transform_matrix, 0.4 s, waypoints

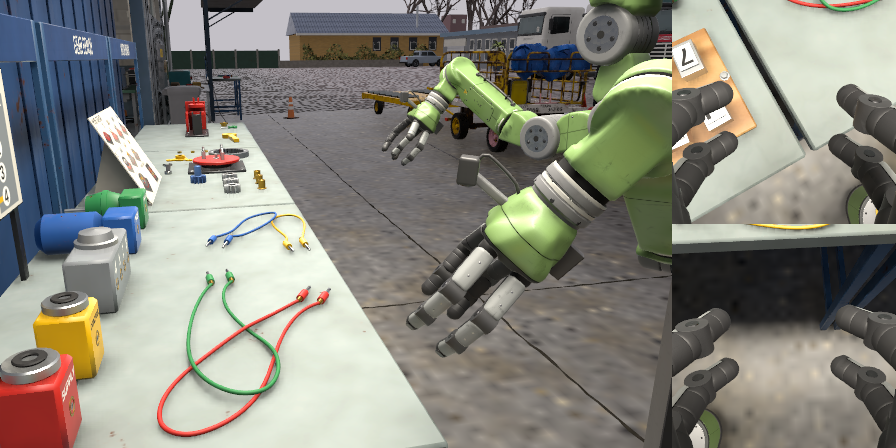R 489 -479 185, 63 16 -76, 25 -97 0, 64, tips 18 -41 146, 18 40 146, -18 40 146, -18 -40 146. L 489 482 185, 62 -16 -77, -25 -97 0, 63, tips 18 40 147, 18 -40 147, -18 -40 147, -18 40 147. Base. Camera 561 1003 427, 5 -96 -28, -100 -5 -1
right matrix: 0.739 0.250 0.625 0.489 0.192 -0.968 0.160 -0.479 0.645 0.002 -0.764 0.185; gripper: 0.064; thumb: 0.018 -0.041 0.146; index: 0.018 0.040 0.146; middle: -0.018 0.040 0.146; ring: -0.018 -0.040 0.146
left matrix: 0.741 -0.249 0.623 0.489 -0.190 -0.969 -0.160 0.482 0.644 0.000 -0.765 0.185; gripper: 0.063; thumb: 0.018 0.040 0.147; index: 0.018 -0.040 0.147; middle: -0.018 -0.040 0.147; ring: -0.018 0.040 0.147
base: 0.000 0.000 0.000

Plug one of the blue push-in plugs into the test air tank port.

right matrix: 0.739 0.250 0.626 0.489 0.193 -0.968 0.159 -0.480 0.646 0.003 -0.764 0.184; gripper: 0.065; thumb: 0.018 -0.040 0.146; index: 0.018 0.040 0.147; middle: -0.018 0.040 0.147; ring: -0.018 -0.040 0.147
left matrix: 0.741 -0.249 0.624 0.489 -0.190 -0.969 -0.161 0.480 0.645 0.001 -0.764 0.185; gripper: 0.064; thumb: 0.018 0.041 0.146
base: 0.047 -0.039 0.050
